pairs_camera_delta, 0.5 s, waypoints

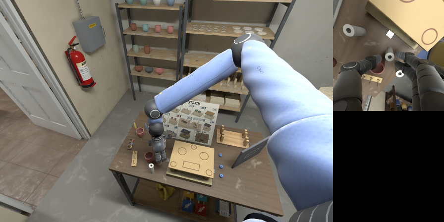R -48 263 894, 1 73 69, 32 65 -69, 36, tips 0 -30 177, 15 28 178, -15 28 178. Base. Camera 905, 0 -73 -68

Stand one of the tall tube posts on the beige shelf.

position x=+1 y=+24 z=+20 rotation rx=-0.2 ry=+0.0 rz=+0.1 grip=+1 thumb thumb_x=+0 thumb_y=-1 thumb_z=+0 index index_x=+0 index_y=+0 index_z=+0 middle middle_x=+0 middle_y=+0 middle_z=+0 | base forward=+0 left=+0 turn_left=+0.0
